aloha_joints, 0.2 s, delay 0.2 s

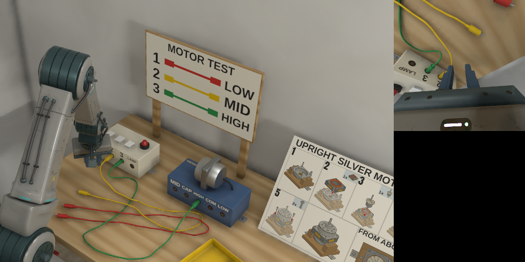R joints -8 30 18 121 -3 12 -24, 501 226 868, 23 25 -94, -76 65 -1, 24. Torso joints 498. Base. Camera -341 -670 1901, 68 42 -60, 56 -83 5
[-0.147, 0.529, 0.316, 2.110, -0.055, 0.209, -0.413, 0.21, 0.498, 0.000, 0.000, 0.000]

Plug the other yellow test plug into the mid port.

[0.236, 0.630, 0.704, 2.123, -0.219, 0.363, -0.923, 0.21, 0.498, 0.000, 0.000, 0.000]
